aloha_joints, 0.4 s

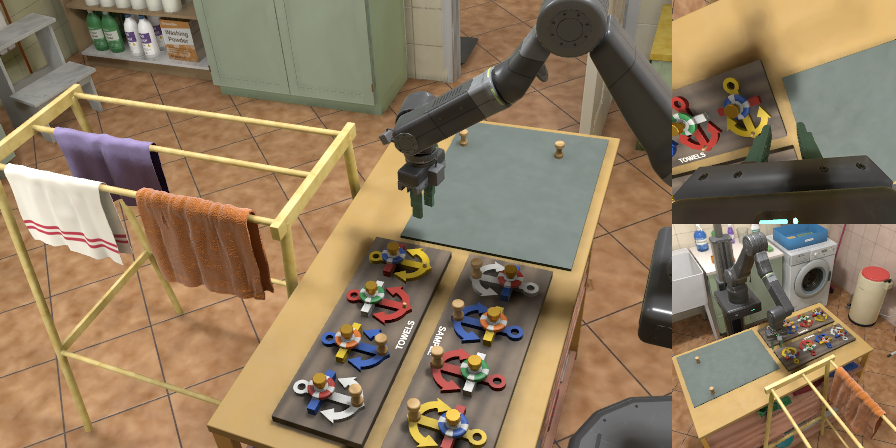R joints -6 49 75 0 56 18, 628 -5 118, 0 1 -100, -21 -98 -1, 35. Torso joints 537. Base. Camera 179 1142 1109, 39 -67 -64, -90 -41 -12
[-0.104, 0.858, 1.309, 0.008, 0.971, 0.314, 0.32, 0.537, 0.000, 0.000, 0.000]

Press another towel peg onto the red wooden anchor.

[0.101, 0.907, 1.217, -0.004, 1.015, 0.103, 0.32, 0.537, 0.000, 0.000, 0.000]
